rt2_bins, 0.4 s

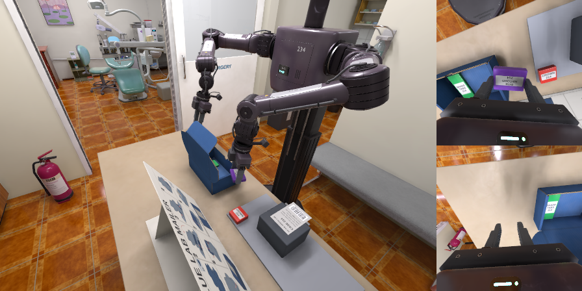R 488 -218 160, 26 0 -97, 0 100 0, 35. L 504 140 103, 9 -4 -100, 40 92 0, 65. Base. Camera 880 582 635, -45 -69 -57, -85 53 2

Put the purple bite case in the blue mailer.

0 128 127 128 128 128 128 174 138 52 126 129 128 200 111 128 128 128
